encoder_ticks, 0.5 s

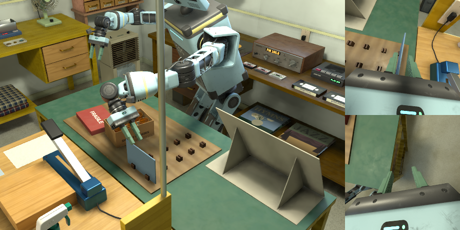R joints 84 68 -56 108 -95 70 -5, 532 -325 131, 38 33 -87, 66 -75 0, 50. L joints 116 43 -101 51 -126 106 114, 576 587 159, -25 70 -67, 94 34 1, 26. Torso joints 436. Base. Camera 874 1667 966, -33 -78 -53, -92 39 0
3009,2820,1411,3280,962,2843,1993,50,3368,2532,899,2630,619,3250,3345,26,436,0,0,2048

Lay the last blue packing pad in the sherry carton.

3009,2820,1411,3280,962,2843,1993,50,3322,2547,897,2615,615,3198,3354,26,436,0,0,2048
